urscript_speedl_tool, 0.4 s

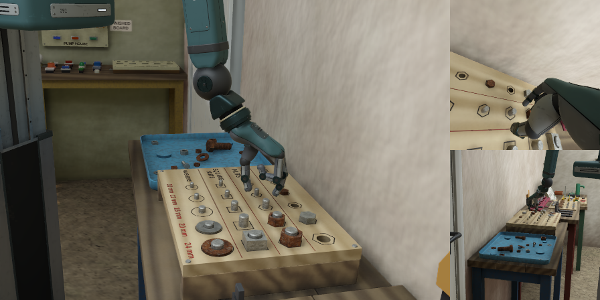R 93 365 848, -1 100 -4, 94 0 -33, 26, tips 15 18 124, 15 75 125, 6 44 74. Base. Camera 486, 1 32 95, 100 -5 0

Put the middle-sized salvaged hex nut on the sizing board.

speedl(in_tool([0.179, -0.153, -0.015, -0.04, 0.16, -0.12]), a=5)
rq_move(186)
set_thumb([0.000, 0.000, 0.000])
set_index([0.000, 0.000, 0.000])
set_middle([0.000, 0.000, 0.000])
set_base([0.000, 0.000, 0.000])
